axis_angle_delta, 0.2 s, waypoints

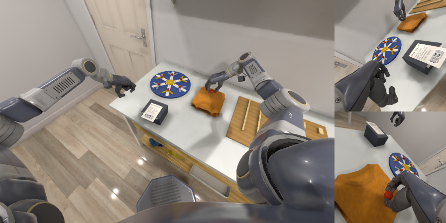R 583 -416 78, 0 0 -100, 40 91 0, 19, tips 14 27 124, 24 60 125, 6 63 125, -10 43 56, -22 42 51. L 604 107 132, 0 0 -100, -50 86 0, 18, tips 17 -24 106, 17 -70 108, 6 -44 74, -10 -40 66, -21 -39 60. Base. Head -12 53. Camera 107 -17 584, 59 -12 -80, -21 -98 0

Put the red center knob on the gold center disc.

right position: -0.1 -0.1 0.0; gripper: 0.4; thumb: 0.1 0.9 -0.2; index: -0.1 -0.3 -0.1; middle: 0.1 -0.5 -0.2; ring: 0.0 -0.1 0.0; little: 0.1 -0.1 0.1
left position: -0.1 -0.1 0.1; rotation: 0.83 -0.56 -0.05 0.1; gripper: 1.8; thumb: 0.0 0.0 0.1; middle: -0.1 0.0 0.0; ring: 0.0 0.0 -0.1; little: 0.0 0.0 0.0
base: 0.5 0.8 -0.2
